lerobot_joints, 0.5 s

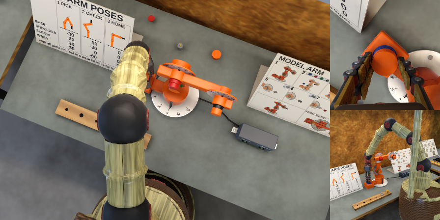R joints -21 26 28 92 0 33 -22, 563 210 92, 0 0 -100, 68 -73 0, 49. Torso joints 270. Base. Camera 259 -3 1417, 16 6 -99, 36 -93 0
{"j1.pos": -21.4, "j2.pos": 26.4, "j3.pos": 28.3, "j4.pos": 92.2, "j5.pos": 0.0, "j6.pos": 32.7, "j7.pos": -21.7, "grip.pos": 37, "t1.pos": 269.6, "forward.pos": 0.0, "left.pos": 0.0, "turn_left.pos": 0.0}

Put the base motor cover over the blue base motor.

{"j1.pos": -21.4, "j2.pos": 27.5, "j3.pos": 28.7, "j4.pos": 91.6, "j5.pos": 0.0, "j6.pos": 31.8, "j7.pos": -21.6, "grip.pos": 30, "t1.pos": 269.6, "forward.pos": 0.1, "left.pos": 0.0, "turn_left.pos": 0.0}
